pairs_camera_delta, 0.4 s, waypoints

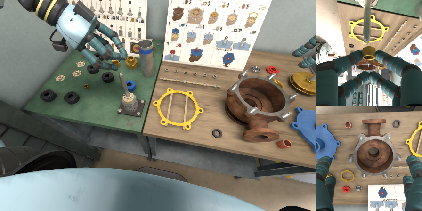R 365 -90 255, 0 53 85, -98 -18 11, 112, tips 19 -66 131, 19 66 131, -19 66 131, -19 -66 131. L -107 -126 341, 64 41 65, 0 -85 53, 15, tips 19 15 131, 19 -16 131, -19 -6 128, -19 7 128. Base. Camera 1289, 0 -53 -85

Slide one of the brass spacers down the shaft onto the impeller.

R: position x=+0 y=+0 z=+0 index index_x=+0 index_y=+0 index_z=+0 middle middle_x=+0 middle_y=+0 middle_z=+0 | L: position x=+5 y=+44 z=+61 rotation rx=-0.1 ry=+1.0 rz=+1.7 grip=-15 thumb thumb_x=+0 thumb_y=-8 thumb_z=-3 index index_x=+0 index_y=+14 index_z=-5 middle middle_x=+0 middle_y=+4 middle_z=-2 ring ring_x=+0 ring_y=-4 ring_z=-2 | base forward=+0 left=+0 turn_left=+0.0
